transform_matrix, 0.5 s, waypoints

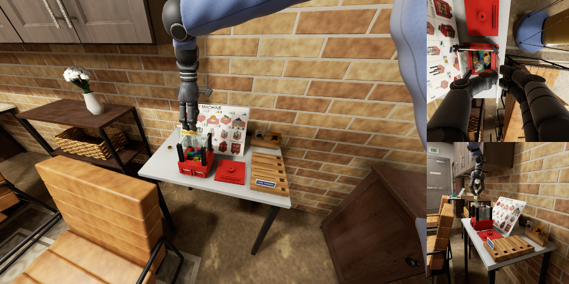R 649 124 278, -9 2 -100, -98 17 10, 0, tips 0 -10 176, 15 10 178, -15 10 178. Base. Head 4 37. Camera 136 -4 585, 80 6 -60, 7 -100 -1
matrix: -0.169 -0.981 -0.094 0.649 -0.986 0.168 0.016 0.124 0.000 0.095 -0.995 0.278; gripper: 0.000; thumb: 0.000 -0.010 0.176; index: 0.015 0.010 0.178; middle: -0.015 0.010 0.178
base: 0.000 0.000 0.000
head: 0.071 0.648

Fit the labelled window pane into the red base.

matrix: -0.169 -0.981 -0.093 0.648 -0.986 0.168 0.017 0.124 -0.001 0.094 -0.996 0.266; thumb: 0.000 0.009 0.167; index: 0.015 -0.005 0.171; middle: -0.015 -0.006 0.170
